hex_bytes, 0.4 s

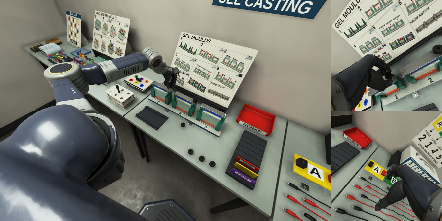R 539 414 39, 0 100 0, 60 0 80, 96, tips 15 -12 123, 21 106 124, 4 106 125, -13 107 122, -28 104 102. L 26 467 601, 2 100 2, -59 3 -81, 17, tips 14 -29 124, 24 -60 126, 6 -60 125, -10 -42 56, -22 -41 51. Base. Head 37 49. Camera 617, 0 75 66, 100 0 0

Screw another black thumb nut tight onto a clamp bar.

8008008008008008000008008008008008008008008008008008008008008008007EE8168798128727FCFB98008008007F78187EC8008008008008008007F97F0801800800800800800
